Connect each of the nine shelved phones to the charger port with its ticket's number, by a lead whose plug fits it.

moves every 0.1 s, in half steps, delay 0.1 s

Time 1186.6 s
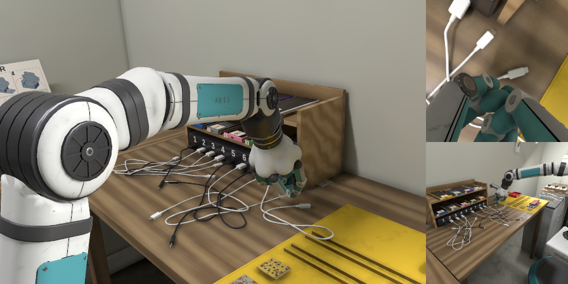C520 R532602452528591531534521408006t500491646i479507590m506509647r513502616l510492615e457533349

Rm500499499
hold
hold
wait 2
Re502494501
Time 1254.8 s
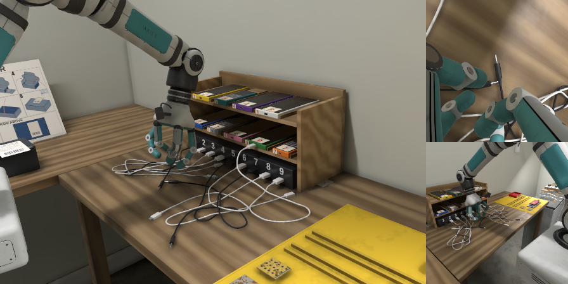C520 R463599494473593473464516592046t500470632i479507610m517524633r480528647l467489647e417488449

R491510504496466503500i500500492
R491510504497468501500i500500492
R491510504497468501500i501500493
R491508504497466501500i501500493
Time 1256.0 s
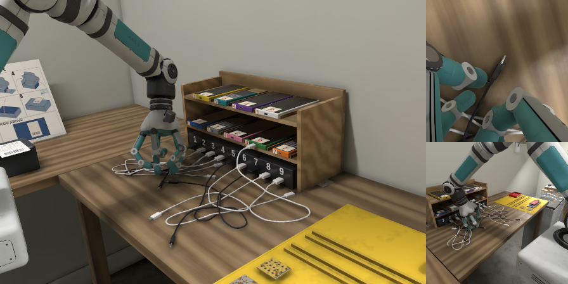C520 R459605497495589455415520548046t500470632i480507593m517524633r480528647l467489647e412491457

Rr506491500l510503500
Rr506492501l510503502
Rr512483490l520507491
Rr512483490l520507490
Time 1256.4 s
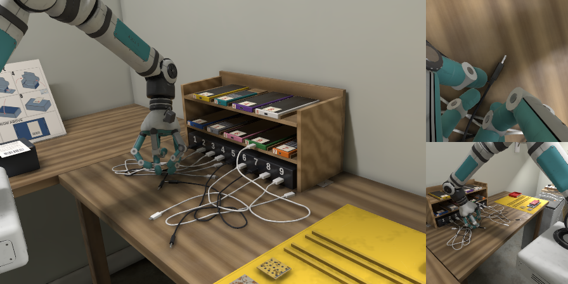C520 R459605497496589455415520548041t500470632i480507593m517524633r485521647l475492648e412491457

Rr512483488l520507489
Rr511485486l518506487
Rr510485485l517506486
Rr508485485l515508485
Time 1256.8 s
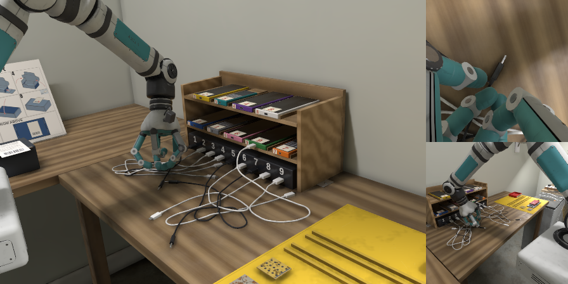C520 R459605497496589455415520548028t500470632i480507593m517524633r500506634l497495635e412491457

Rr505485484l514509484
Rr503484484l512511484
Rr502484484l512511483
Rr501484484l511512483
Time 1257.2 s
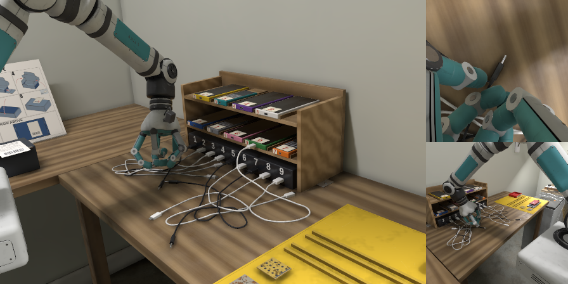C520 R459605497496589455415520548030t500471633i480507593m517524633r510503625l507493626e412491457

Rr500484484l510513483
Rr499484484l509513483
Rr498484483l509514483
Rr498484483l508514483
Rr498484483l508514483
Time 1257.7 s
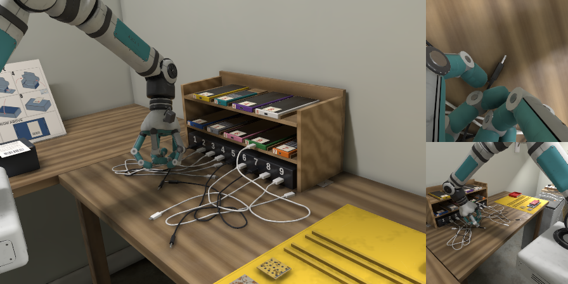C520 R459605497496589455415520548032t500470632i480507593m517524633r513502620l511492620e412491457

Rl508514483
Rr497484483l507514483
Rl507514483
Rl507514483
Rr497484483l507514483
Rr498487488l506512487
hold
Rr497487488
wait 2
Rm496494502
hold
Rm493490495
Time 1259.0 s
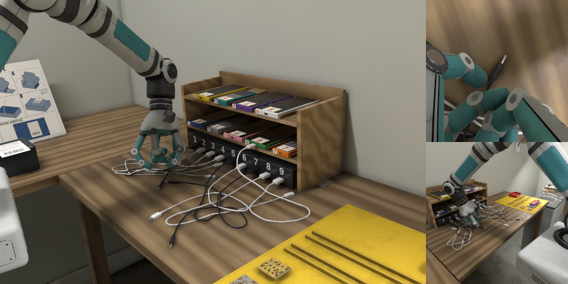C520 R459605497496589455415520548031t500470632i480507593m516522634r514502617l511492617e412491457

Rm492489491
Rm492490491
Rm493490490
Rm493490490r497488488l505512487
Rm492491490
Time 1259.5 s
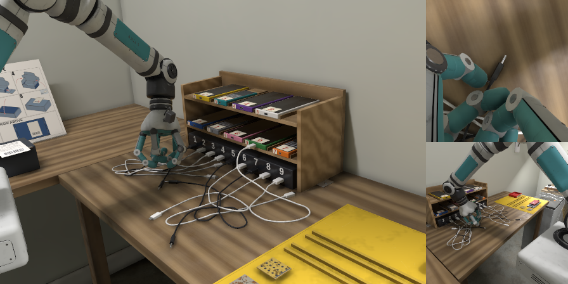C520 R459605497496589455415520548024t500470632i480507592m510513630r514501616l511491616e412491457

Rm492491490r497488488l505512488
Rm492491490r497488488l505511488
Rr497488488
Rm492491490r497488488l505511488
R499500497m496496496r499495495l502505495
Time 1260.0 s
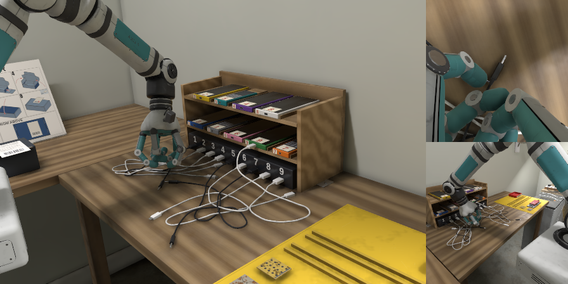C520 R459605497496589455415520548023t500470632i479507591m509511630r514501615l511491616e412491457

R499510493
R501520487
R501530482498498499500
R499534481
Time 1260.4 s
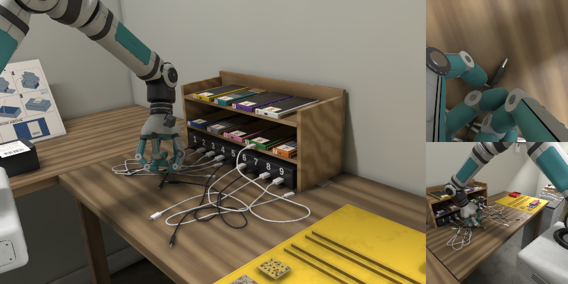C520 R459608495496589455415520548023t500470632i479507591m509511630r514501615l511490616e413491457

R499530486
R500520488
R499512493
R499506497
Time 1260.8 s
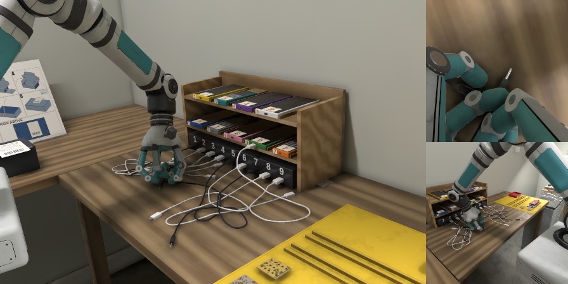C520 R459614493496589454415521547023t500470632i479507591m509511630r514501615l511490616e414493459

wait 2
R499498497
hold
Rt500506501
Rt500503504
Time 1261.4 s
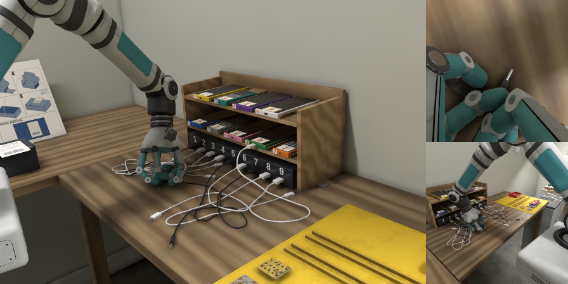C520 R459615493496589454415521547023t500471632i479507591m509511630r514501615l511490616e415493459

Rt500503503
Rt500508498
Rt500510496
Rt500510496
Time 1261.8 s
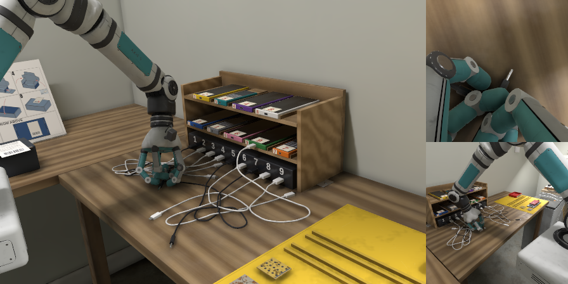C520 R459615493496589454415521547017t500478634i479507591m509511630r514501615l511490616e415493459

Rt500509495
Rt500508496
Rt500508496
Rt500508495
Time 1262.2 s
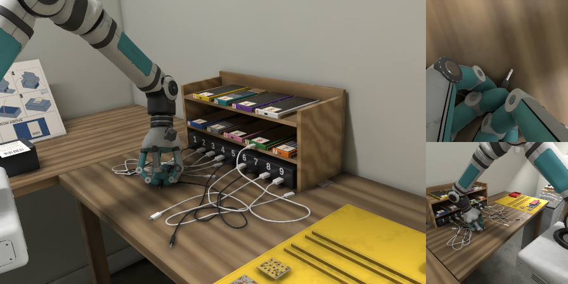C520 R459615493496589454414521547012t500487631i479507591m509511630r514501615l511491615e415493459

Rt500509494
Rt500509494
Rl502505495
Rt500509494m496496496
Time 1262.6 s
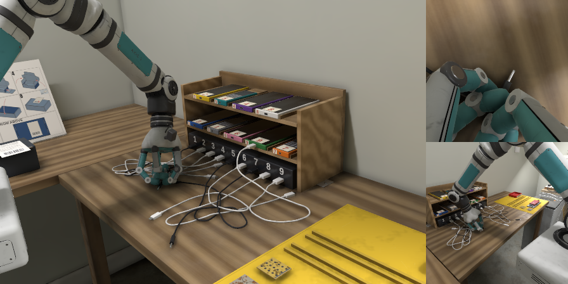C520 R459615493496589454414521547010t500490631i479507591m509511630r514502615l511491615e415493459

Rm496496496
Rt500509494l502505495
Rt500509494m496496496
hold
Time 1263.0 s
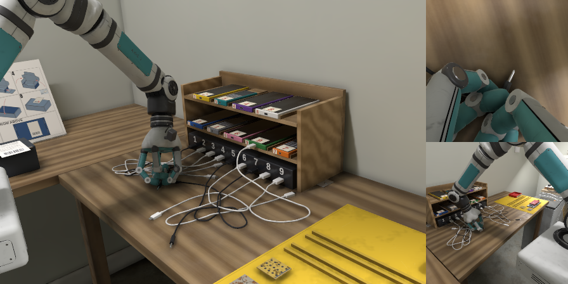C520 R459615493496589454414521547009t500491631i479507591m510512631r514502615l511491615e415493459

Rt500509494m496496496
Rm497497497
Rt500509494r499494495
hold
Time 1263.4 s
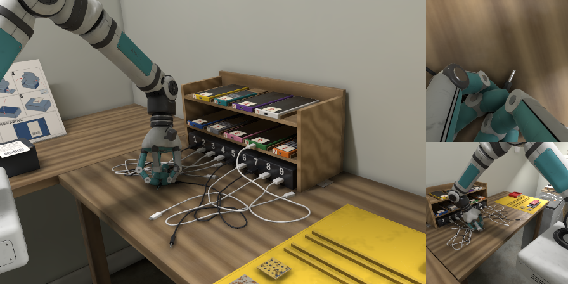C520 R459615493496589454415521547009t500493632i479507591m510512631r514502615l511491615e415493459

Rt500509494l502505495
R499502497r499494495
Rm497497497
R498504499t500509494r499494495l502505495
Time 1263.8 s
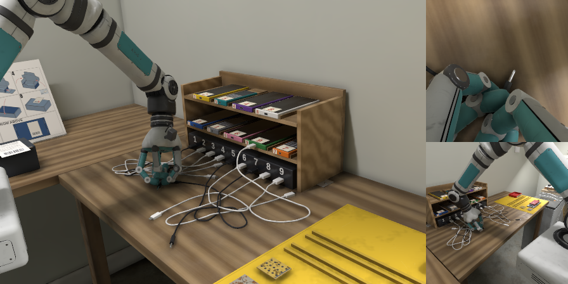C520 R459615493496589454415521547009t500493632i479507590m510513632r514503615l510492615e415493459

hold
R497502498t500506496
R497494496
R497482496
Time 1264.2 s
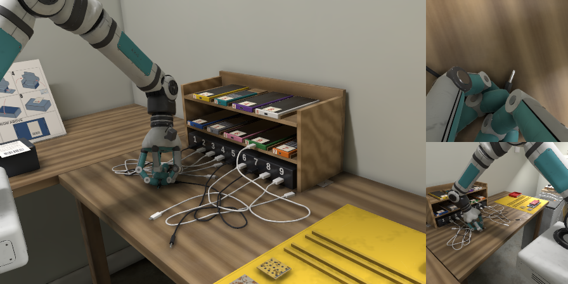C520 R459614493496589454415521547009t500494632i479507590m510514632r514503615l510492615e415493459

R499474497
R499474497
R499484497
hold
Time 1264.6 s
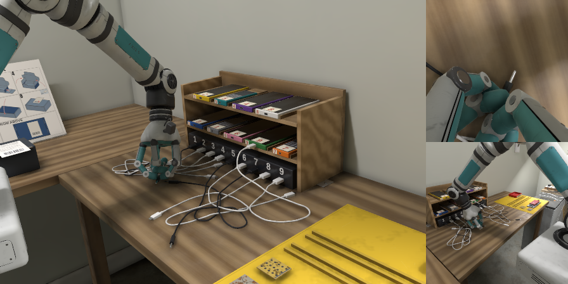C520 R459610493496589454414521547008t500494633i479507590m510514632r514503615l510492615e413491457

hold
hold
Rt500506496
R497496496500504500500
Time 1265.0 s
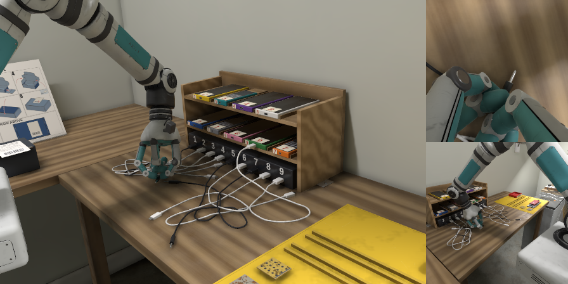C520 R459610493496589454414521547008t500494633i479507590m510514632r514503615l510492615e413491457

R495494493502510501500
R493490487502520501500
R491488479499530502500
R490486476499534502500
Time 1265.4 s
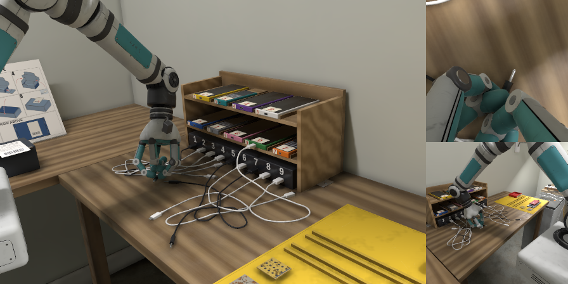C520 R457609491491589455420520557008t500495634i479507590m510513632r514503615l510492615e414490456

R488486477502534501500t500505495
R488486477502536501500
R488486477502536501500
R488488477502536501500m497496497
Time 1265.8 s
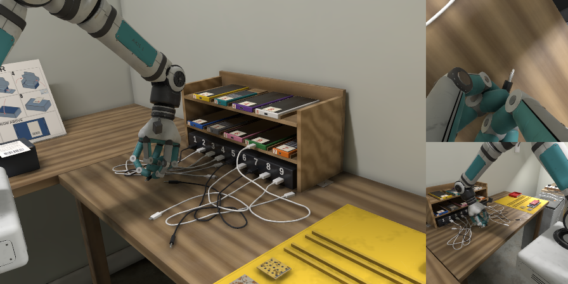C520 R454606486477589461441519578008t500495633i479507590m510514632r514503615l510492615e415488450

R488488480501534503500t500506496
R490488485499534502500
R490490492500536500500
R490490497500536500500
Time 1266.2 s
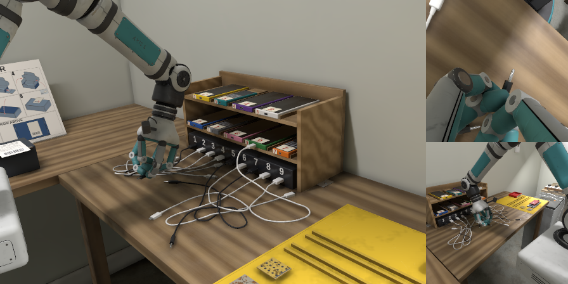C520 R452604483468589467461519590008t500495634i479507590m510514632r514503615l510492615e415486447

R491490500500534500500
R490492501502534501500
R490492501502536501500
R489490499499536502500
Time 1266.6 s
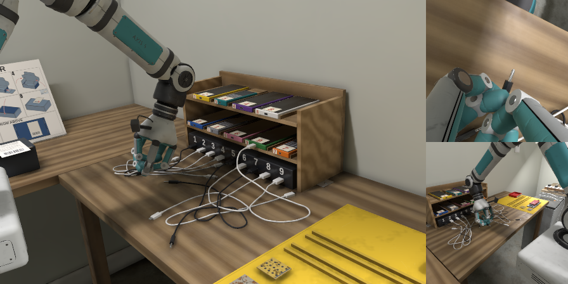C520 R449602484460589479490518598008t500495634i479507590m510514632r514503615l510492615e415484443

R490490501500534500500
R490492501500534500500
R489492499500536500500
R491492500500536500500
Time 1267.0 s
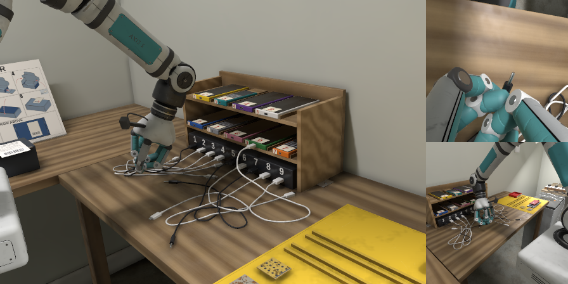C520 R447601485455589490516519597007t500495634i479507590m510513632r514503615l510492615e414482440

R491490500500536500500
R490490501500534500500
R488492500502534501500
R488492500502536501500
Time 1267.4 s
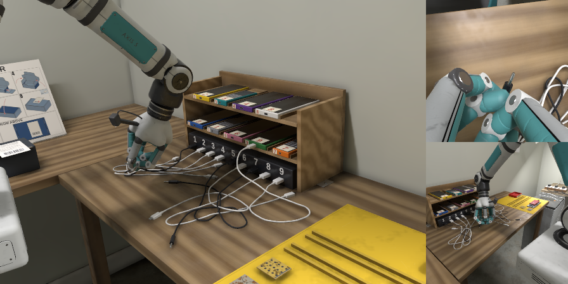C520 R445599486454589501538519590008t500495634i479507590m510514632r514503615l510492615e412480437

R489490499500536500500
R491490500500534500500
R488490500500534500500t500506496
R491492500500532500500
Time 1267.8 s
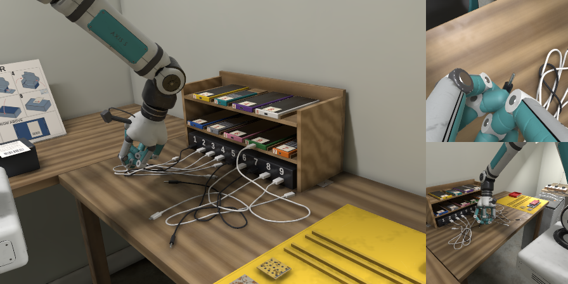C520 R443598487456589513561519577008t500495634i479507590m510514632r514503615l510492615e408477432

R494494499500524500500
R494496499500514500500
hold
hold
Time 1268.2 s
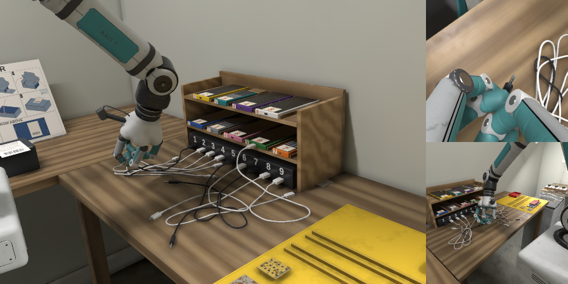C520 R442597488459589520573519566007t500496634i479507590m510514632r514503615l510492615e405475429

hold
hold
hold
R499496497e492508493
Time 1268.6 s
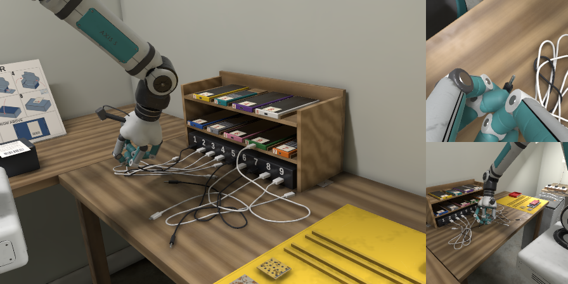C520 R442597488459589520573519566007t500496634i479507590m510514632r514503615l510492615e405475429

Re487516490
Re485520489
Re484522489
Re482526488
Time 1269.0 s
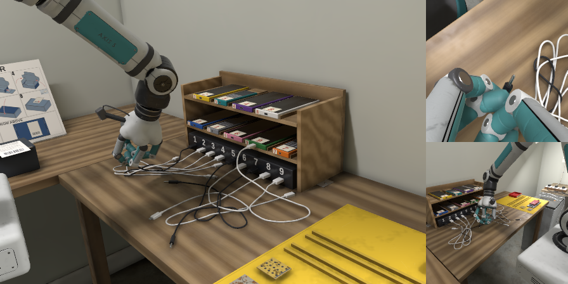C520 R442597488459589520573519566007t500496634i479507590m510514632r514503615l510492615e403478428

Re483530486
Re481532485
Re481534485
Re483534486
